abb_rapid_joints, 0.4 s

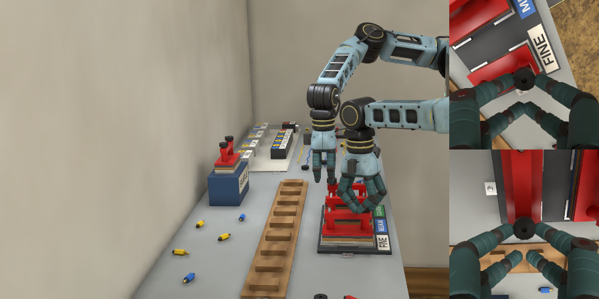R joints 108 -11 -121 70 -60 66 162, 453 99 103, 0 0 -100, 4 100 0, 21, tips 18 -19 131, 19 19 131, -19 10 128, -19 -10 128. L joints 51 86 -59 127 -97 85 -168, 364 337 103, 0 0 -100, -88 47 0, 20, tips 18 18 130, 19 -18 130, -19 -5 126, -19 6 126. Torso joints 740. Base. Camera 393 1741 596, 19 -95 -24, -98 -18 -6
T_ROB_R: MoveAbsJ [107.7,-10.9,-121.0,70.0,-59.6,65.8,161.6], vmax, fine, tool0;
T_ROB_R: g_MoveTo 21.2;
T_ROB_R: Set_thumb [18.1,-18.5,131.0];
T_ROB_R: Set_index [18.6,18.9,131.2];
T_ROB_R: Set_middle [-18.6,9.8,128.1];
T_ROB_R: Set_ring [-18.6,-9.6,128.3];
T_ROB_L: MoveAbsJ [50.7,86.3,-58.5,127.0,-96.9,85.3,-167.8], vmax, fine, tool0;
T_ROB_L: g_MoveTo 20.2;
T_ROB_L: Set_thumb [18.4,18.4,129.8];
T_ROB_L: Set_index [18.6,-18.1,129.9];
T_ROB_L: Set_middle [-18.6,-5.1,125.8];
T_ROB_L: Set_ring [-18.6,6.3,126.1];
Set_torso [739.8];
Set_base [0.0,0.0,0.0];

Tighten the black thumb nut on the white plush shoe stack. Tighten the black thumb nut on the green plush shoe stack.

T_ROB_R: MoveAbsJ [106.1,-11.3,-118.8,68.7,-61.9,67.6,144.0], vmax, fine, tool0;
T_ROB_R: g_MoveTo 35.5;
T_ROB_R: Set_thumb [18.1,-26.1,131.1];
T_ROB_R: Set_index [18.6,25.8,131.4];
T_ROB_R: Set_middle [-18.6,21.6,130.5];
T_ROB_R: Set_ring [-18.6,-22.0,130.7];
T_ROB_L: MoveAbsJ [50.4,87.7,-58.2,128.0,-96.2,84.9,-150.5], vmax, fine, tool0;
T_ROB_L: g_MoveTo 30.0;
T_ROB_L: Set_thumb [18.3,22.7,130.0];
T_ROB_L: Set_index [18.6,-22.5,130.0];
T_ROB_L: Set_middle [-18.6,-9.5,125.9];
T_ROB_L: Set_ring [-18.6,10.5,126.2];
Set_base [0.0,-0.2,0.0];
